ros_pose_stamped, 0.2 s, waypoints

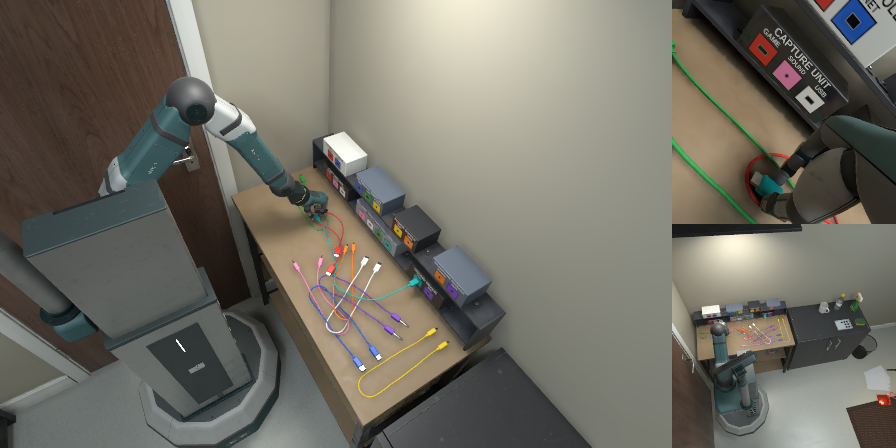R 38 -534 22, -5 0 -100, -1 -100 0, 4, tips 15 34 125, 16 62 125, 7 44 66. Base. Camera -712 -136 977, 55 -35 -76, -51 -86 3
pose: {position: {x: 0.0377, y: -0.5338, z: 0.0219}, orientation: {x: -1.000, y: 0.003, z: 0.023, w: 0.000}}
gripper: {position: 0.0041}
thumb: {thumb_x: 0.0150, thumb_y: 0.0339, thumb_z: 0.1248}
index: {index_x: 0.0158, index_y: 0.0616, index_z: 0.1254}
middle: {middle_x: 0.0068, middle_y: 0.0444, middle_z: 0.0662}
base: {forward: 0.0000, left: 0.0000, turn_left: 0.000}

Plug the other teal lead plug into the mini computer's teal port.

pose: {position: {x: 0.0374, y: -0.5361, z: 0.0188}, orientation: {x: -1.000, y: 0.003, z: 0.023, w: 0.000}}
gripper: {position: 0.0000}
thumb: {thumb_x: 0.0152, thumb_y: 0.0409, thumb_z: 0.1229}
index: {index_x: 0.0167, index_y: 0.0551, index_z: 0.1236}
middle: {middle_x: 0.0068, middle_y: 0.0444, middle_z: 0.0664}
base: {forward: 0.0000, left: 0.0000, turn_left: 0.001}
